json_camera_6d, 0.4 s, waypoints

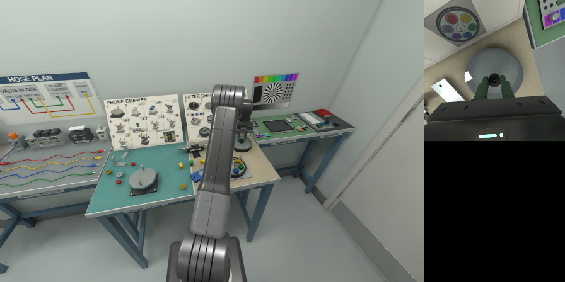R 182 -6 990, 0 79 61, 99 8 -11, 26. Base. Camera 648, 0 -79 -62
{"arm": {"position": [0.182, -0.006, 0.990], "rotation": [0.137, -0.608, 0.782, 0.991, 0.081, -0.111], "gripper": 0.026}, "base": [0.000, 0.000, 0.000]}

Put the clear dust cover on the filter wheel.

{"arm": {"position": [0.182, -0.027, 0.975], "rotation": [0.140, -0.609, 0.781, 0.990, 0.088, -0.109], "gripper": 0.000}, "base": [0.000, 0.000, 0.000]}
